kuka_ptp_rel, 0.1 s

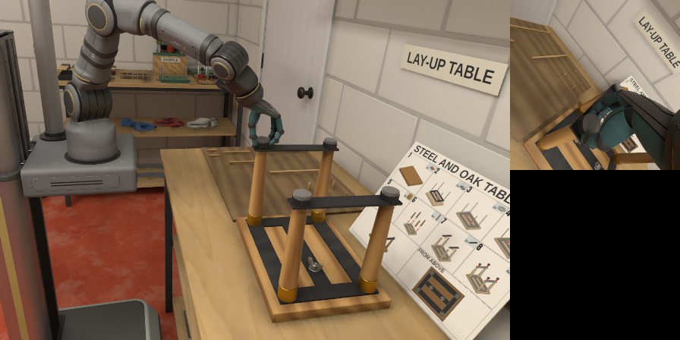R joints 61 23 22 87 25 50 -62, 469 -278 260, -1 0 -100, 99 13 -2, 27, tips 10 19 104, 20 58 105, 5 58 104. Torso joints 582. Base. Camera 168 -1115 571, 30 87 -40, 95 -29 9

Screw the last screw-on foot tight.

PTP_REL {A1 -6.50, A2 -1.85, A3 -4.86, A4 2.29, A5 -9.57, A6 -3.39, A7 18.15}
GRIP(12.1)
SET_thumb({thumb_x -0.4, thumb_y -1.7, thumb_z 1.0})
SET_middle({middle_x 0.3, middle_y 0.0, middle_z 1.4})
